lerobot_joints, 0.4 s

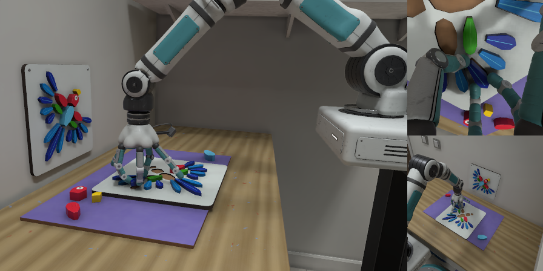R joints -7 47 91 0 42 -72, 640 74 43, 0 0 -100, 18 98 0, 37, tips 0 -26 146, 108 -36 133, 16 22 147, -16 22 146, -108 -35 133. Torso joints 689. Base. Camera 335 817 350, 17 -96 -23, -98 -18 5
{"j1.pos": -7.2, "j2.pos": 46.7, "j3.pos": 91.2, "j4.pos": 0.0, "j5.pos": 42.0, "j6.pos": -72.2, "grip.pos": 23, "thumb_x.pos": 0.0, "thumb_y.pos": -25.6, "thumb_z.pos": 146.4, "index_x.pos": 108.4, "index_y.pos": -35.5, "index_z.pos": 133.1, "middle_x.pos": 16.0, "middle_y.pos": 21.8, "middle_z.pos": 146.6, "ring_x.pos": -15.8, "ring_y.pos": 21.7, "ring_z.pos": 146.4, "little_x.pos": -108.4, "little_y.pos": -35.0, "little_z.pos": 132.8, "t1.pos": 689.3, "forward.pos": 0.0, "left.pos": 0.0, "turn_left.pos": 0.0}

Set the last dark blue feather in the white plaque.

{"j1.pos": -7.3, "j2.pos": 47.1, "j3.pos": 91.2, "j4.pos": 0.0, "j5.pos": 41.6, "j6.pos": -72.0, "grip.pos": 22, "thumb_x.pos": 0.0, "thumb_y.pos": -25.4, "thumb_z.pos": 145.7, "index_x.pos": 108.2, "index_y.pos": -35.3, "index_z.pos": 132.5, "middle_x.pos": 14.1, "middle_y.pos": 20.8, "middle_z.pos": 145.8, "ring_x.pos": -14.0, "ring_y.pos": 21.1, "ring_z.pos": 145.7, "little_x.pos": -108.4, "little_y.pos": -35.0, "little_z.pos": 132.9, "t1.pos": 689.2, "forward.pos": -0.1, "left.pos": 0.2, "turn_left.pos": 0.0}
